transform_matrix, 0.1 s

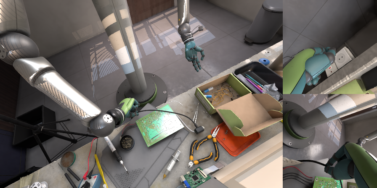R 396 -267 610, 28 36 -89, -78 63 0, 0, tips 15 42 124, 17 51 126, 7 45 63, -10 43 56, -22 42 51. L 421 235 554, 90 -43 6, -6 2 100, 31, tips 49 -85 79, 24 -129 112, 4 -133 118, -9 -31 78, -18 -33 72. Camera 651 -344 1150, -48 25 -84, 68 71 -18
right matrix: -0.559 -0.780 0.281 0.396 -0.694 0.626 0.356 -0.267 -0.454 0.004 -0.891 0.610; gripper: 0.000; thumb: 0.015 0.042 0.124; index: 0.017 0.051 0.126; middle: 0.007 0.045 0.063; ring: -0.010 0.043 0.056; little: -0.022 0.042 0.051
left matrix: 0.429 -0.057 0.902 0.421 0.903 0.018 -0.429 0.235 0.008 0.998 0.060 0.554; gripper: 0.031; thumb: 0.049 -0.085 0.079; index: 0.024 -0.129 0.112; middle: 0.004 -0.133 0.118; ring: -0.009 -0.031 0.078; little: -0.018 -0.033 0.072

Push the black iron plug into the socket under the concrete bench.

right matrix: -0.559 -0.780 0.281 0.397 -0.694 0.626 0.356 -0.267 -0.454 0.004 -0.891 0.613; thumb: 0.019 0.073 0.109; index: 0.023 0.020 0.108; ring: -0.011 0.042 0.056
left gripper: 0.030; thumb: 0.049 -0.086 0.080; index: 0.025 -0.129 0.111; middle: 0.004 -0.134 0.118; little: -0.018 -0.032 0.073
